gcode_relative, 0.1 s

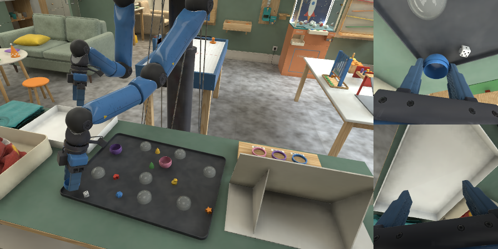R 478 -145 134, 31 5 -95, 40 90 18, 94. L 747 166 46, 29 -11 -95, 35 94 0, 45. Base. Camera 994 745 625, -71 -44 -55, -55 84 4

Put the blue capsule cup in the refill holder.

T2 G91 G1 X-9.9 Y10.7 Z14.3 A0.0 B-0.1 C0.7 S34.9
